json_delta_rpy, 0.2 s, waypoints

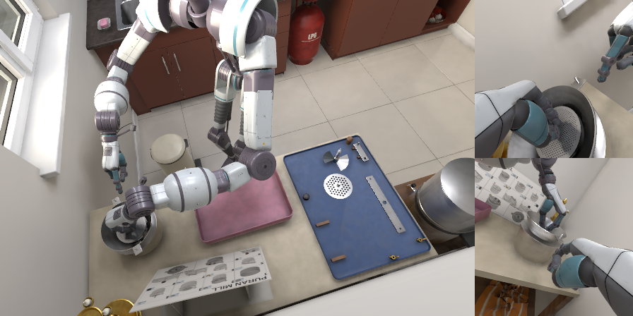R 656 -118 102, 22 14 -97, 83 50 26, 0, tips 45 96 117, 40 136 150, 8 50 80. L 791 82 128, 6 -3 -100, -71 70 -6, 0, tips 22 -48 153, 30 -64 154, 5 -66 154. Base. Camera 752 675 1113, -37 -35 -86, -56 83 -9

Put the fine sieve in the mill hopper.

{"right": {"position": {"x": 0.0, "y": -0.1, "z": 0.1}, "thumb": {"thumb_x": 0.0, "thumb_y": -0.1, "thumb_z": 0.1}, "index": {"index_x": 0.2, "index_y": -0.7, "index_z": -0.4}, "middle": {"middle_x": 0.0, "middle_y": 0.0, "middle_z": -0.1}}, "left": {"position": {"x": 0.1, "y": 0.1, "z": -10.1}, "rotation": {"roll": -0.4, "pitch": -0.2, "yaw": 0.0}, "thumb": {"thumb_x": 1.3, "thumb_y": -10.5, "thumb_z": -3.5}, "index": {"index_x": -0.7, "index_y": 6.5, "index_z": -2.5}, "middle": {"middle_x": 0.5, "middle_y": 3.9, "middle_z": -1.8}}, "base": {"forward": -0.2, "left": 0.1, "turn_left": 0.0}}
